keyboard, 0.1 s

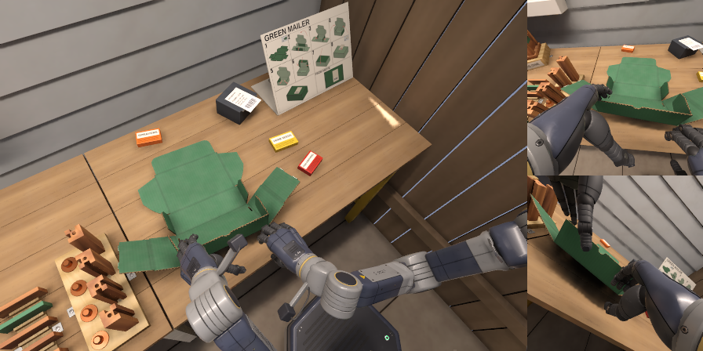R 67 747 225, -22 93 28, -58 -36 73, 35, tips 15 22 125, 21 72 126, 4 72 126, -13 72 121, -28 75 109. L -58 699 195, 35 87 34, 84 -13 -52, 96, tips 15 23 117, 21 -117 118, 4 -118 119, -13 -118 114, -28 -113 96. Base. Camera 896, 6 86 51, 100 -7 0

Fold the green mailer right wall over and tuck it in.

R> a1 r17 k1 l1 L> d2 r2 s20
